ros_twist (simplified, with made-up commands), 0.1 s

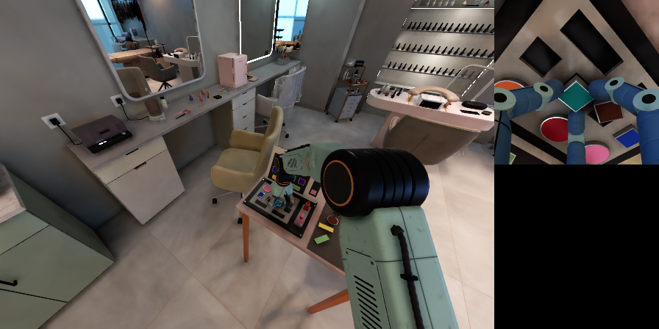R 511 231 31, 1 -1 -100, 3 100 -1, 28, tips 0 -23 145, 18 11 145, -20 11 146. Base. Camera 50 235 689, 69 22 -69, 31 -95 0

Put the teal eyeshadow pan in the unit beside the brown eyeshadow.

twist: {linear: {x: 0.002, y: 0.000, z: -0.008}, angular: {x: 0.00, y: 0.00, z: 0.00}}
gripper: {position: 0.014}
thumb: {thumb_x: 0.000, thumb_y: 0.000, thumb_z: 0.000}
index: {index_x: 0.000, index_y: 0.000, index_z: 0.000}
middle: {middle_x: 0.000, middle_y: 0.000, middle_z: 0.000}
cmd_vel: {linear: {x: 0.000, y: 0.000}, angular: {z: 0.00}}
